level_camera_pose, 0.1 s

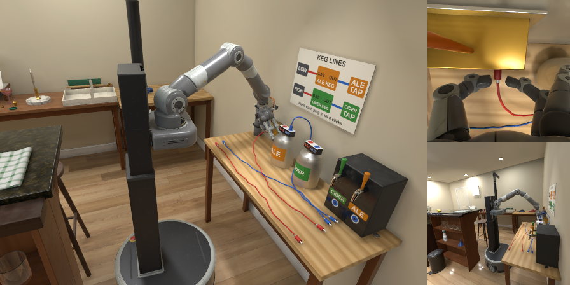R 383 733 1578, 26 96 8, 38 -2 -93, 25, tips 0 -25 158, 30 122 159, 0 23 160, -30 125 157. Base. Camera 1610, 2 47 88, 100 -4 0
R596683644526596508538498407025t500500500i500500500m500500500r500500500 B500500500

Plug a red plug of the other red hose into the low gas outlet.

R591680643526596509539498408026i500502497
